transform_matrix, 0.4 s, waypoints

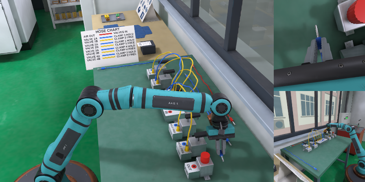R 937 153 70, 14 -25 -96, -93 -37 -4, 11. Base. Camera 939 -778 1001, -31 77 -55, 94 34 -7
matrix: 0.349 -0.927 0.139 0.937 -0.893 -0.374 -0.249 0.153 0.283 -0.037 -0.958 0.070; gripper: 0.011
base: 0.000 0.000 0.000

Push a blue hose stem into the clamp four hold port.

matrix: 0.071 -0.983 0.170 0.883 -0.995 -0.058 0.081 0.129 -0.070 -0.175 -0.982 0.156; gripper: 0.000
